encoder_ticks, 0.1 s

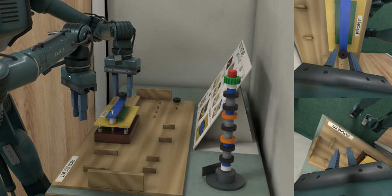R joints 56 46 -69 125 69 -99 29, 347 -157 157, 0 1 -100, -70 71 0, 23. L joints 49 40 -63 112 61 -99 141, 400 160 118, 0 0 -100, -98 19 0, 36. Torso joints 449. Base. Camera 669 -1205 557, -13 94 -31, 99 14 1
2684,2568,1268,3475,2830,917,2379,23,2609,2501,1333,3317,2745,919,3651,36,449,0,0,2048

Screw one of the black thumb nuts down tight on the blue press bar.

2684,2568,1268,3475,2830,917,2379,23,2591,2494,1356,3317,2733,905,3785,20,449,0,0,2048
